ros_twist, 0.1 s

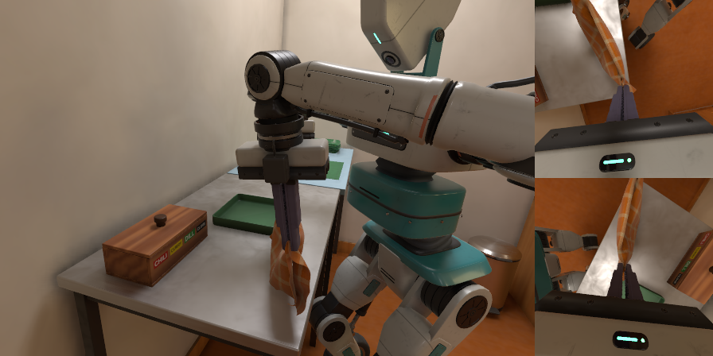R 373 -10 156, 4 19 -98, 97 -25 -1, 6. L 438 202 152, -17 -1 -99, -81 58 13, 2. Base. Camera 611 590 396, -30 -90 -31, -95 30 4

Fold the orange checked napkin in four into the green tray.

right_twist: {linear: {x: -0.128, y: 0.073, z: 0.057}, angular: {x: -0.09, y: 0.07, z: -0.72}}
right_gripper: {position: 0.007}
left_twist: {linear: {x: 0.000, y: 0.039, z: 0.066}, angular: {x: -0.18, y: -0.28, z: 0.01}}
left_gripper: {position: 0.004}
cmd_vel: {linear: {x: 0.000, y: 0.000}, angular: {z: 0.00}}
